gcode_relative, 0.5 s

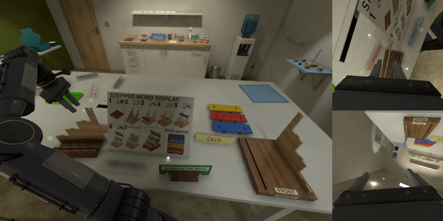R 252 -369 334, 98 13 -16, -18 92 -34, 110. L 168 661 247, 25 -18 -95, -70 -71 -5, 34. Base. Head 37 39. Camera 37 54 616, 61 47 -64, 61 -79 0

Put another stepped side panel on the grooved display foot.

T2 G91 G1 X-41.6 Y53.8 Z-78.4 A-2.0 B2.0 C-6.1 S33.6
